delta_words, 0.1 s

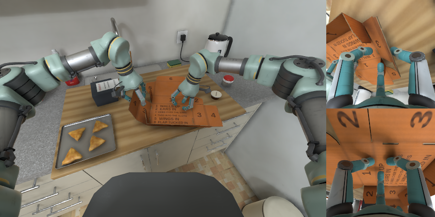R 93 478 474, -22 97 2, -52 -10 -85, 35, tips 0 -24 143, 21 12 143, -25 15 145. L -106 411 435, 21 98 1, -98 21 -7, 45, tips 0 33 146, 26 -15 146, -26 -15 147. Base. Head 0 47. Camera 526, 0 73 68, 100 0 0

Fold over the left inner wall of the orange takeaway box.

R right 1 down 7 near 1 tipnear 1 open 29t500477506i514508504m494504501 L right 0 tipaway 0t500500500i501501500m500500500 B500500500 E499500
